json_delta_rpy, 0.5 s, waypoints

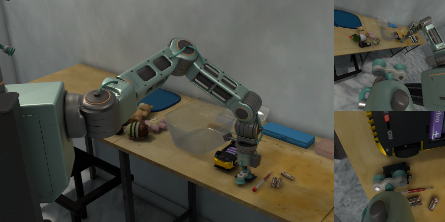R 277 -667 11, -8 6 -100, 75 -65 -10, 0. L 570 88 404, -9 -84 -53, -93 -12 35, 40. Camera -1006 -375 901, 90 -3 -44, -6 -100 -5

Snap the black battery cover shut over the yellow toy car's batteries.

{"right": {"position": {"x": 40.3, "y": 6.6, "z": 67.8}, "rotation": {"roll": -1.9, "pitch": -2.6, "yaw": -1.0}}, "left": {"position": {"x": 0.0, "y": 0.3, "z": -0.1}}}
